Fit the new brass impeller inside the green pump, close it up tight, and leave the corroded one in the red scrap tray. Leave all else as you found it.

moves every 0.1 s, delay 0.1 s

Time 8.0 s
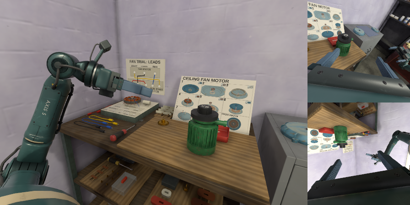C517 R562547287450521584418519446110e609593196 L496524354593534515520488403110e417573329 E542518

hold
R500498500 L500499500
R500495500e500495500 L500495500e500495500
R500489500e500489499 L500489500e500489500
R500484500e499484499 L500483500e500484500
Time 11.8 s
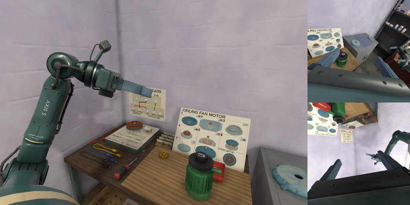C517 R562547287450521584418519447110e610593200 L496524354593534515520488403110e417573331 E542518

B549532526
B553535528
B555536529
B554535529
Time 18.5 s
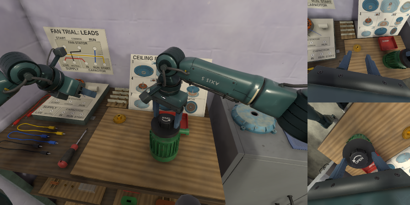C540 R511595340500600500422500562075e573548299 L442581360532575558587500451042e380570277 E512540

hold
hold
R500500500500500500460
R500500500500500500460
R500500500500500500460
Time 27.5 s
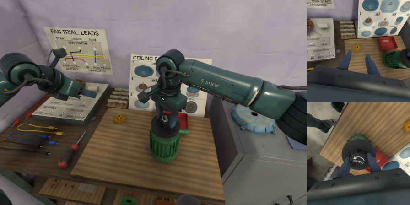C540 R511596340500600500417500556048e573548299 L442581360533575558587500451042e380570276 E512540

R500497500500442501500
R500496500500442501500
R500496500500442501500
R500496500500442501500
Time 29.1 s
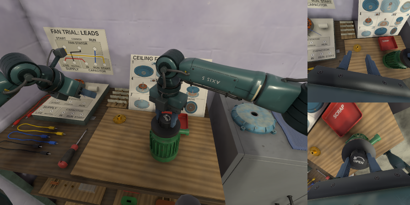C540 R511596340500600500591500459048e574544299 L442581360533575558587500451042e380570276 E512540

R500496500500442501500
R500496500500444501500
R500496500500448501500
R500496500500462501500
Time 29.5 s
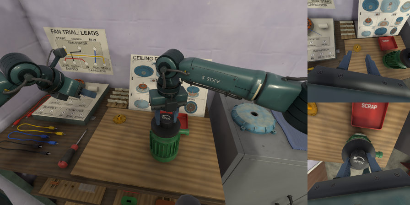C540 R511596340500600500593500538048e574543299 L442581360533575558587500451042e380570276 E512540

R500496500500481501500
hold
hold
R500496500500500501518
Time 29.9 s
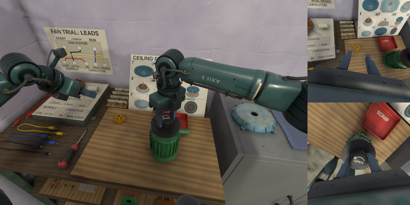C540 R511596340501600500580499560048e574543299 L442581360533575558587500451042e380570276 E512540

hold
R500496500
hold
R500502499499503500500
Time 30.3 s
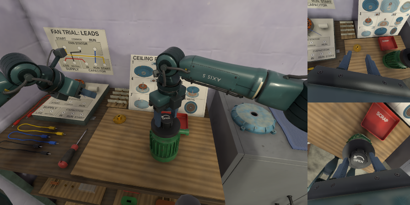C540 R511594341500600501580500560066e574542299 L442581360532575558587500451042e380570276 E512540

R500501499499519500500
R500501499500536500500
R500501500500549500500
R500501500500555500500
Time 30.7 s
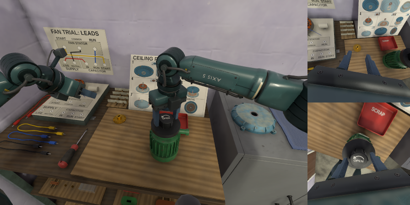C540 R511595340500600500596500529066e574543299 L442581360533575558587500451042e380570276 E512540

R500500500499558499500
R500500500499558499500e500505499
R500500500500558500500
R500501500500558500500
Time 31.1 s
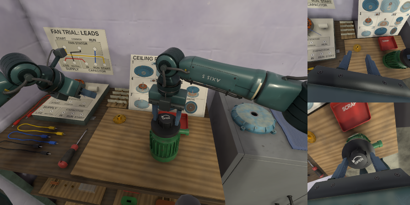C540 R511595340500600500587500450066e574544299 L442581360533575558587500451042e380570276 E512540

R500501500500558500500
R500501500500558500500
R500500500500558500500
R500500500500558499500
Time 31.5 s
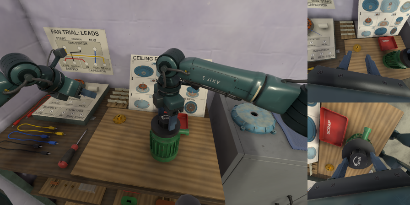C540 R511595340500600500522500402066e574545299 L442581360533575558587500451042e380570276 E512540

R500500500499558499500
R500501500500558500500
R500501500500558500500
R500500500500558500500
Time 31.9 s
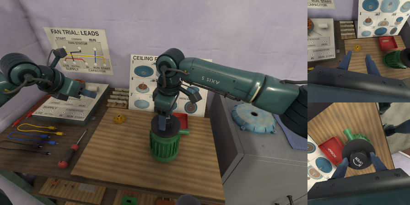C540 R511596340500600500443500418066e574546299 L442581360533575558587500451042e380570276 E512540

R500500500499558500500
R500501500500558500500
R500501500500558499500
R500500500500558499500
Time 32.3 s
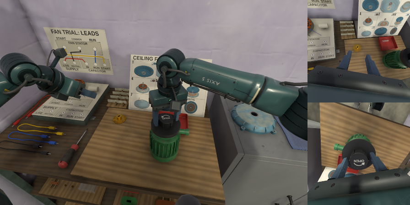C540 R511596340500600500401500487066e574547299 L442581360533575558587500451042e380570276 E512540

R500500500500558500500
R500500500500558500500
R500500500499558500500
R500500500499558500500e498506500
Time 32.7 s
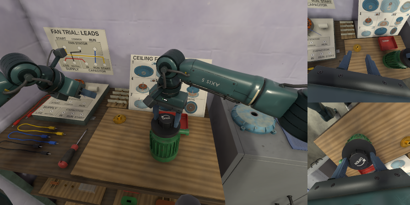C540 R511596340500600500424500564066e573548299 L442581360533575558587500451042e380570276 E512540

R500500500500554499500
R500501500500547499500
R500500500500529500500
R500500500
